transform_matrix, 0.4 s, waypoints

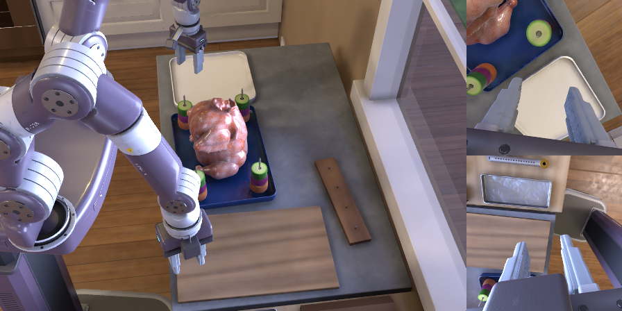R 334 -202 1134, 0 0 -100, -89 -45 0, 40. L 253 516 1011, -1 -1 -100, -84 55 0, 53. Base. Camera 465 -837 2195, -4 65 -76, 100 7 0
right matrix: 0.449 -0.893 0.004 0.334 -0.893 -0.449 -0.001 -0.202 0.003 -0.004 -1.000 1.134; gripper: 0.040
left matrix: -0.549 -0.836 -0.005 0.253 -0.836 0.549 -0.006 0.516 0.008 0.001 -1.000 1.011; gripper: 0.053
base: 0.000 0.000 0.000

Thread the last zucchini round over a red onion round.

right matrix: 0.449 -0.893 -0.002 0.334 -0.893 -0.449 0.003 -0.203 -0.004 0.000 -1.000 1.134
left matrix: -0.549 -0.836 -0.004 0.253 -0.836 0.549 -0.001 0.519 0.003 0.003 -1.000 1.015
base: 0.000 0.001 0.000
